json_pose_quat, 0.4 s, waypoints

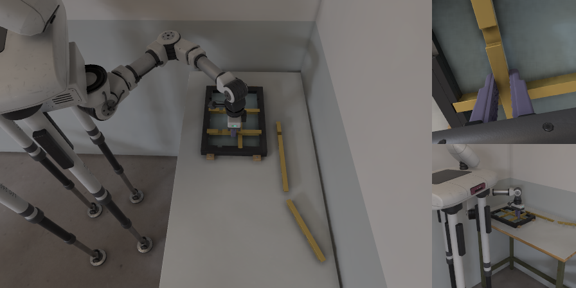R 693 -130 887, 0 0 -100, 34 94 0, 15. Base. Camera 438 -761 1789, 15 54 -82, 95 -30 -2
{"arm": {"position": [0.693, -0.130, 0.887], "rotation": [0.001, -0.174, -0.985, 0.002], "gripper": 0.015}, "base": [0.000, 0.000, 0.000]}

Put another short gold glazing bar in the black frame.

{"arm": {"position": [0.693, -0.129, 0.876], "gripper": 0.000}}
